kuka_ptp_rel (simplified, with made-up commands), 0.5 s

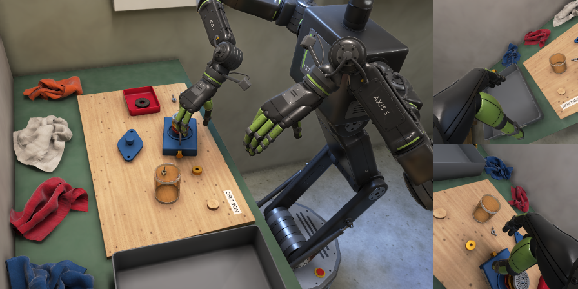R joints 105 24 -108 114 58 -65 83, 466 -3 168, 2 0 -100, 95 31 2, 62, tips 15 8 125, 24 85 125, 6 86 126, -10 40 66, -22 39 60. L joints 95 70 -52 121 85 -102 47, 400 303 372, 0 0 -100, -100 0 0, 96, tips 15 12 123, 21 -106 124, 4 -106 125, -13 -107 122, -28 -104 102. Torso joints 462. Base. Camera 778 849 926, -31 -67 -67, -94 34 9

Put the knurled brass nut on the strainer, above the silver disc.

R: PTP_REL {A1 -11.20, A2 -8.22, A3 -5.21, A4 -6.98, A5 -13.17, A6 2.04, A7 8.23}
R: GRIP(62.4)
L: PTP_REL {A1 -0.54, A2 0.38, A3 -0.13, A4 0.72, A5 -0.22, A6 0.56, A7 0.33}
SET_torso({t1 4.6})
